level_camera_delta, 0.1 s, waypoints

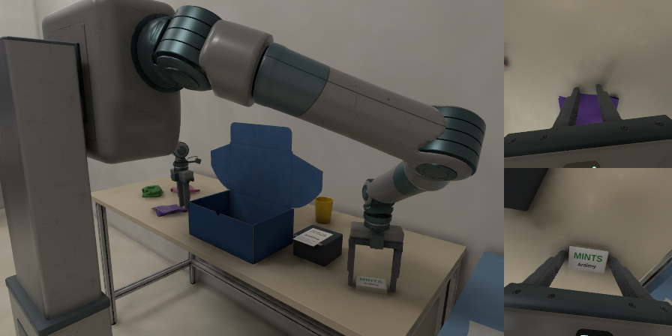R 327 512 818, 0 100 0, 96 0 -26, 98. L -309 513 1460, 5 100 0, 67 -3 -75, 36. Base. Camera 528, 0 23 97, 100 0 0

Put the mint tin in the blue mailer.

R500500500499501500496 L501500499501500501500 B501500500
